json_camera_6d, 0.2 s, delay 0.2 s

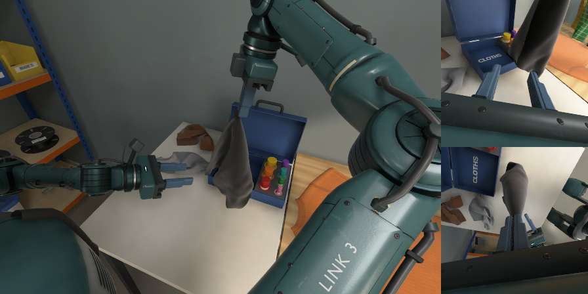R 50 -81 475, -17 77 62, 12 64 -76, 2. L -97 74 584, 85 1 52, 41 60 -69, 45. Base. Camera 605, 5 -77 -64
{"right": {"position": [0.050, -0.081, 0.475], "rotation": [0.978, 0.062, 0.200, 0.115, 0.636, -0.763], "gripper": 0.002}, "left": {"position": [-0.097, 0.074, 0.584], "rotation": [0.321, -0.800, -0.507, 0.411, 0.600, -0.686], "gripper": 0.045}, "base": [0.000, 0.000, 0.000]}

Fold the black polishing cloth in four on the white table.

{"right": {"position": [0.050, -0.081, 0.475], "rotation": [0.978, 0.063, 0.199, 0.115, 0.636, -0.763], "gripper": 0.003}, "left": {"position": [-0.082, 0.075, 0.590], "rotation": [0.296, -0.811, -0.504, 0.468, 0.583, -0.664], "gripper": 0.027}, "base": [0.000, 0.000, 0.000]}
